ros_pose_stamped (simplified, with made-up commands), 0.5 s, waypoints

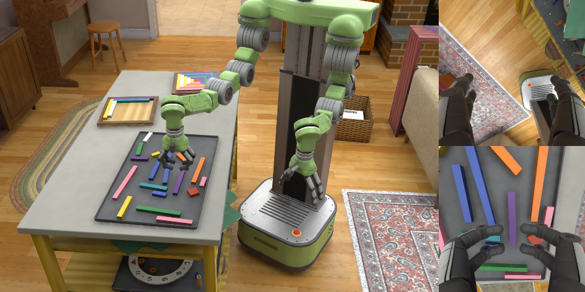R 671 -151 883, 0 0 -100, -45 89 -1, 24, tips 18 -20 130, 18 21 131, -18 20 130, -18 -20 131. L 472 257 833, 0 0 -100, -19 -98 0, 126, tips 18 74 147, 18 -74 147, -18 -74 147, -18 74 147. Base. Camera 1598 723 1848, -66 -49 -57, -58 81 -2
right_pose: {position: {x: 0.6712, y: -0.1512, z: 0.8829}, orientation: {x: -0.231, y: 0.973, z: -0.003, w: 0.002}}
right_gripper: {position: 0.0242}
right_thumb: {thumb_x: 0.0184, thumb_y: -0.0197, thumb_z: 0.1301}
right_index: {index_x: 0.0184, index_y: 0.0205, index_z: 0.1309}
right_middle: {middle_x: -0.0184, middle_y: 0.0201, middle_z: 0.1303}
right_ring: {ring_x: -0.0184, ring_y: -0.0199, ring_z: 0.1306}
left_pose: {position: {x: 0.4724, y: 0.2565, z: 0.8330}, orientation: {x: -0.995, y: 0.096, z: -0.001, w: 0.002}}
left_gripper: {position: 0.1261}
left_thumb: {thumb_x: 0.0184, thumb_y: 0.0740, thumb_z: 0.1466}
left_index: {index_x: 0.0184, index_y: -0.0741, index_z: 0.1465}
left_middle: {middle_x: -0.0184, middle_y: -0.0741, middle_z: 0.1465}
left_ring: {ring_x: -0.0184, ring_y: 0.0741, ring_z: 0.1465}
base: {forward: 0.0000, left: 0.0000, turn_left: 0.000}

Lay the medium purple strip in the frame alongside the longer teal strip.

right_pose: {position: {x: 0.6709, y: -0.1510, z: 0.8120}, orientation: {x: -0.231, y: 0.973, z: -0.002, w: 0.001}}
right_gripper: {position: 0.0243}
right_thumb: {thumb_x: 0.0184, thumb_y: -0.0198, thumb_z: 0.1301}
right_index: {index_x: 0.0184, index_y: 0.0206, index_z: 0.1309}
right_middle: {middle_x: -0.0184, middle_y: 0.0208, middle_z: 0.1303}
right_ring: {ring_x: -0.0184, ring_y: -0.0200, ring_z: 0.1306}
left_pose: {position: {x: 0.4725, y: 0.2567, z: 0.8329}, orientation: {x: -0.995, y: 0.096, z: -0.001, w: 0.003}}
base: {forward: 0.0001, left: -0.0001, turn_left: 0.000}
